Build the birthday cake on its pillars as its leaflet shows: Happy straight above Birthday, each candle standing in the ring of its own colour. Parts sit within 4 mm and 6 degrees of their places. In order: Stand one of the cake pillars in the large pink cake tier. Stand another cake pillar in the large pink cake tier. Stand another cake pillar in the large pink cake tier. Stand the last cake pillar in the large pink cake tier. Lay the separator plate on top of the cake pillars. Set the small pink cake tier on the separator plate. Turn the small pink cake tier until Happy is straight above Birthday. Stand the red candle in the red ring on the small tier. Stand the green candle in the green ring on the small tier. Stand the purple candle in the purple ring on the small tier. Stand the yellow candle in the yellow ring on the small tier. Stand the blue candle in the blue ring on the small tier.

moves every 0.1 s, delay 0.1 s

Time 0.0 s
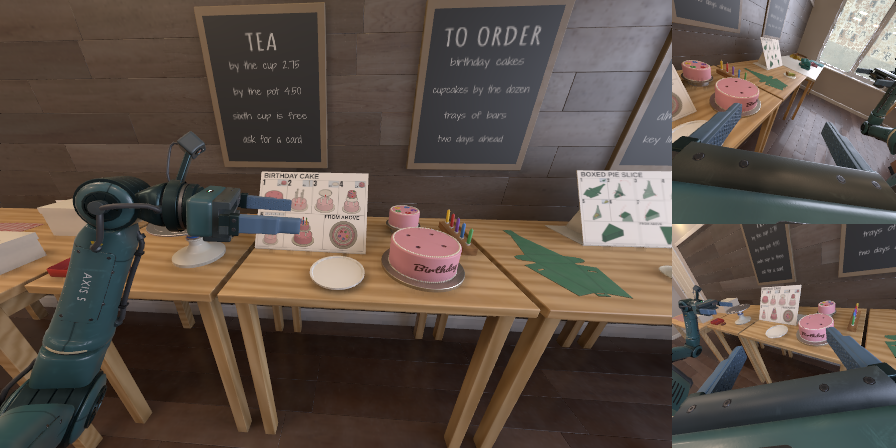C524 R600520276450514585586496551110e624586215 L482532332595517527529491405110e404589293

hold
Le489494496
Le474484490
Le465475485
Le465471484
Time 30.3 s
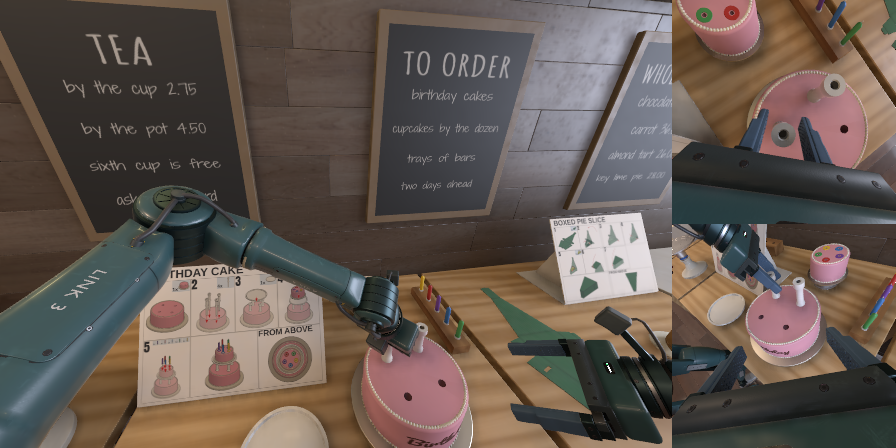C524 R572595309432557545555500583110e614600219 L530610338529587539580501440042e446531317

hold
hold
hold
hold
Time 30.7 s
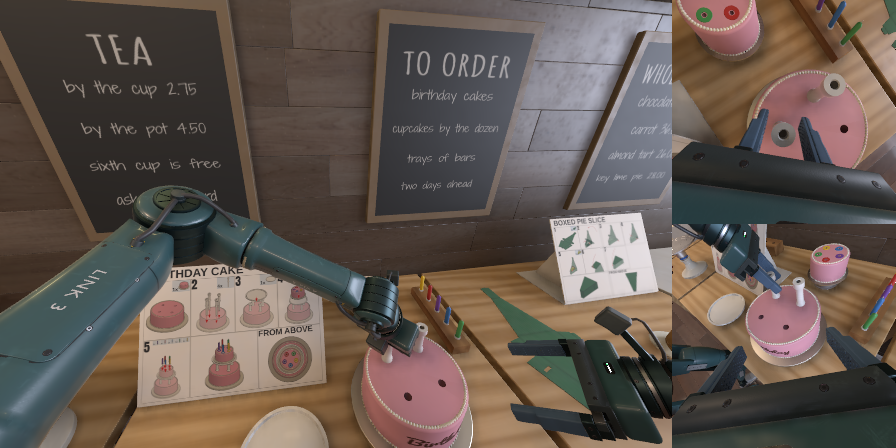C524 R572595309432557545555500583110e614600219 L530610338529587539580501440042e446531317

L496488495
L491475490
L485465489500499500500
L480462492500498500500
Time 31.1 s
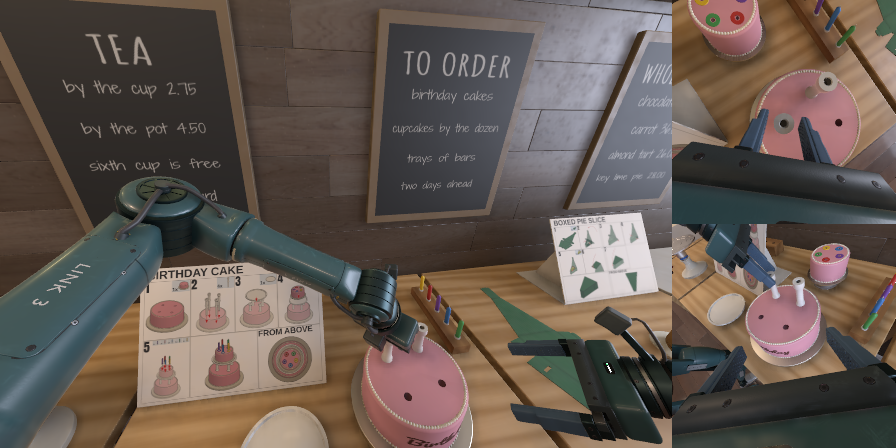C524 R572595309432557545555500583110e614600219 L528603335529587539580500440042e444528317

L474461502500496500500e472475489
L468462512500493500503
L464463518499491500500
L462464519499491501500
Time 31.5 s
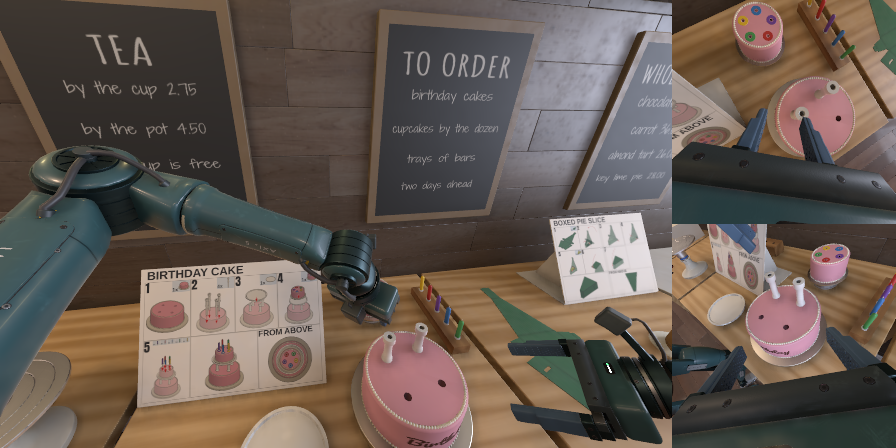C524 R572595309432557545555500583110e614600219 L516586337526587542584500446045e432518312

L460467521500491501500
L458471522500490500500
L455478524500489500500e468497485
L453484526500489500500e470500485
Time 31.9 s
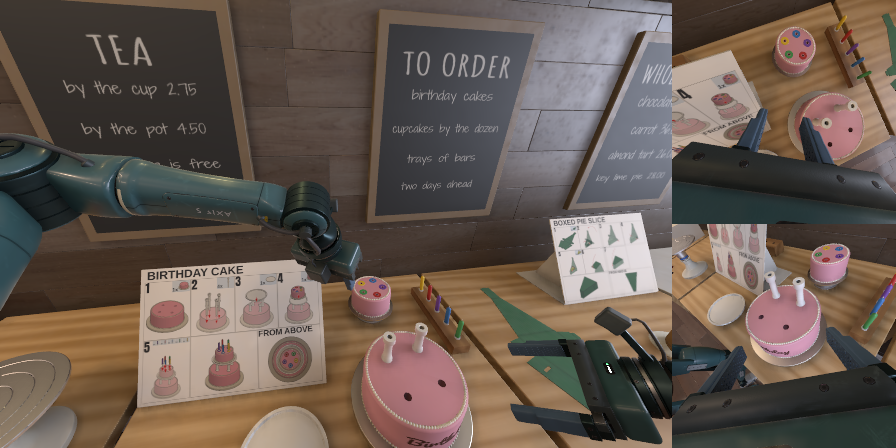C524 R572595309432557545555500583110e614600219 L496572347519587544592500461045e413514305

L451491526499488501500e472504486
L450497526499488501500e474507487
L450499526500488500500e475509488
L450500526500488500500e478509489
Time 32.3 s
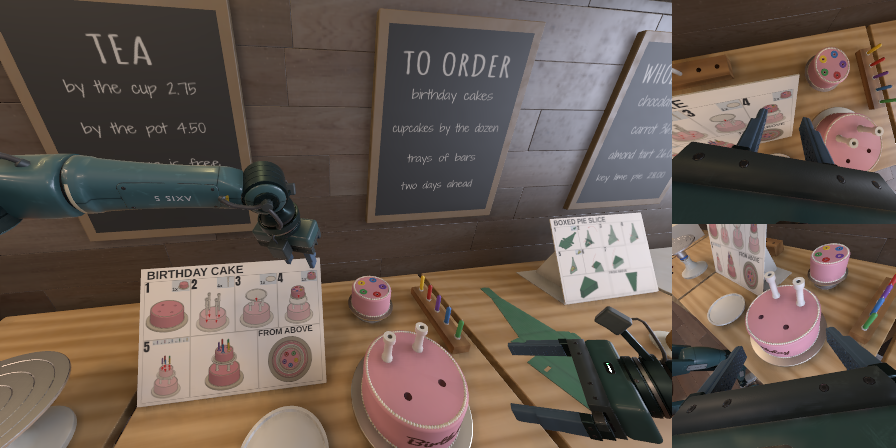C524 R572594309432557545555500583110e614600219 L477569357512588546597500475045e404516300

L450501526500488500500e481509490
L450500526500488501500e484509491
L449500526500488501500e487508492
L450500526500488500500e489508493
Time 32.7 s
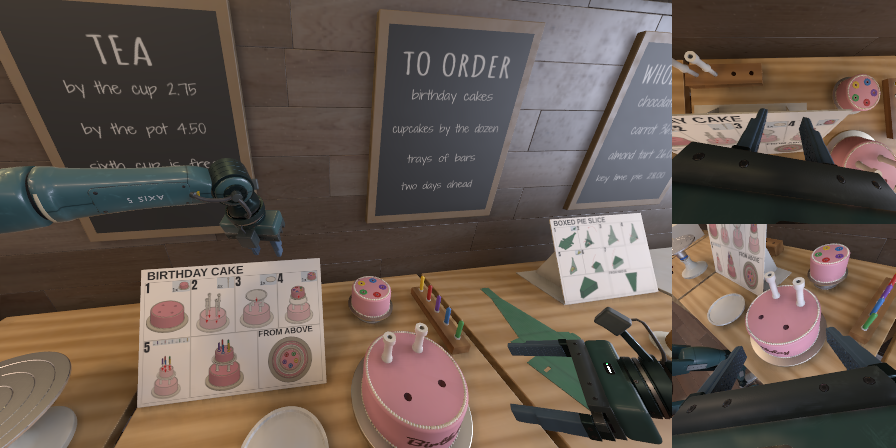C524 R572595309432557545555500583110e614600219 L453570369503588547600500495045e394521295

L450503526500489500500e490508494
L451508525500489500500
L453515524500489500500
L454521523500489501500
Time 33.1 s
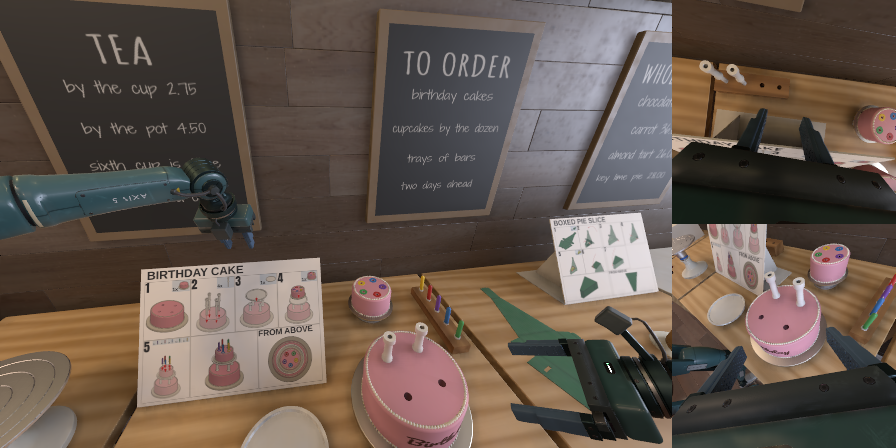C524 R572594309432557545555500583110e614600219 L432573379496588546599499511045e391525293

L457528522500490501500
L460532521500490500500
L462535519500491500500
L464535518500492500500e504512508
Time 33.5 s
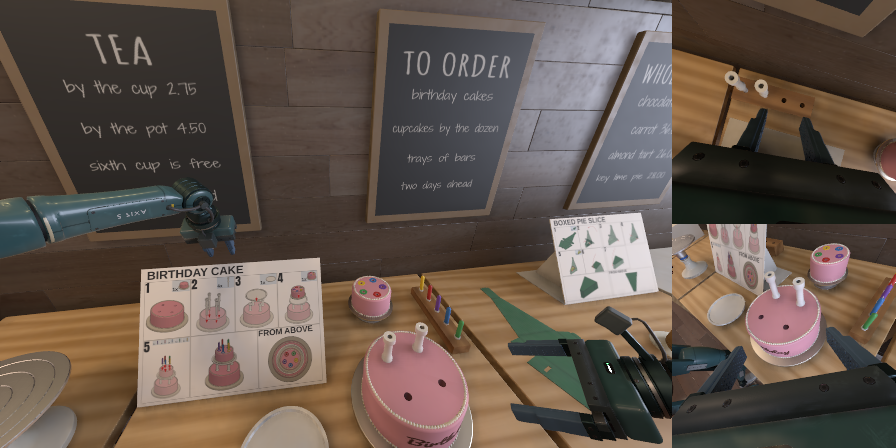C524 R572594309432557545555500583110e614600219 L416584387489589545597500524045e391529295

L471529515500493500500e506508508
L478521511500494500500
L489511506
hold
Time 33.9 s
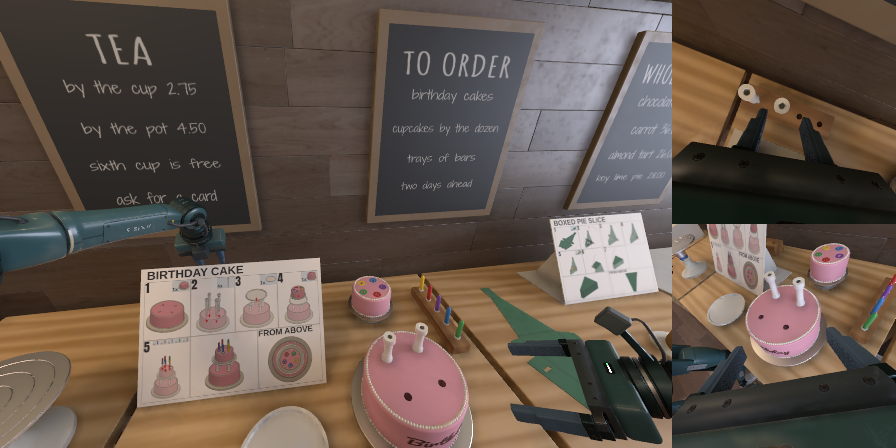C524 R572595309432557545555500583110e614600219 L404595393485589543594500533045e393534298

hold
hold
hold
hold
L498509504
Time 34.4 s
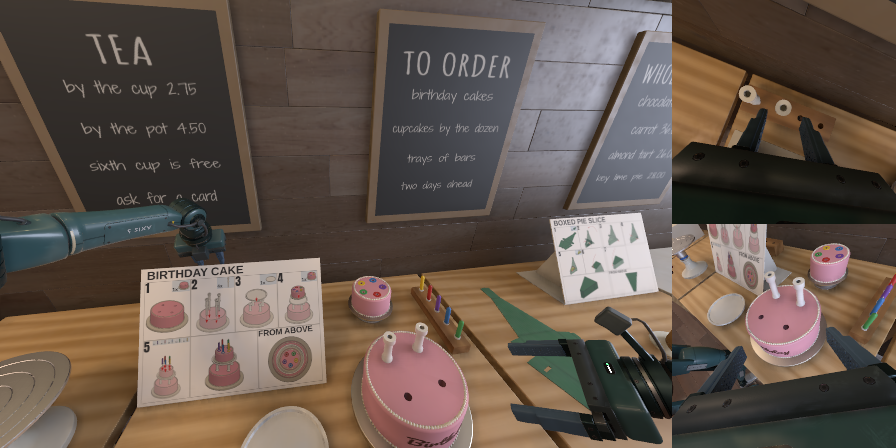C524 R572595309432557545555500583110e614600219 L404596393485589543594500533045e393534298

L496519508
L494527513
L494529515
L495526513501499500500
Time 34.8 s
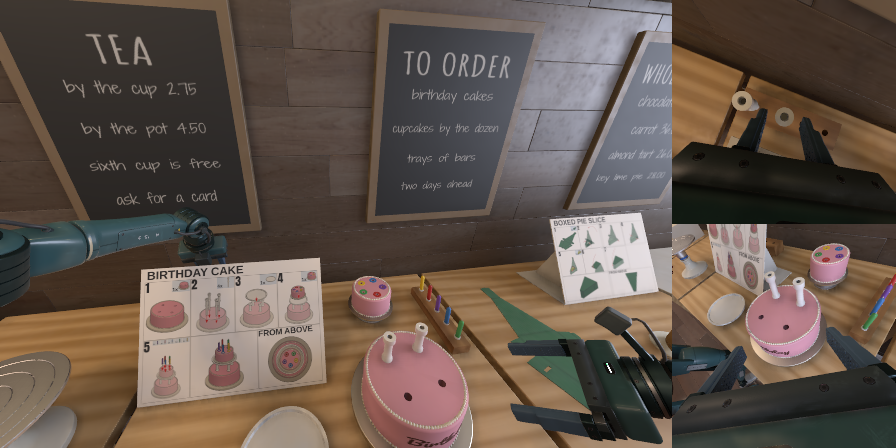C524 R572595309432557545555500583110e614600219 L402604397485589543594500533045e395537301

L497520509
L499510505
hold
hold
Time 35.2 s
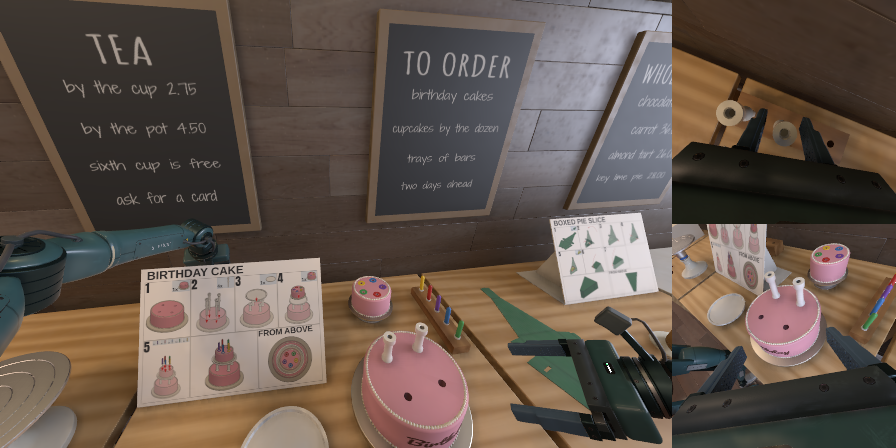C524 R572595309432557545555500583110e614600219 L401611400485589544594500534045e400543305

L500500500500501500460
L499500500500500500460
L499500500500500500460
L500500500500500500467
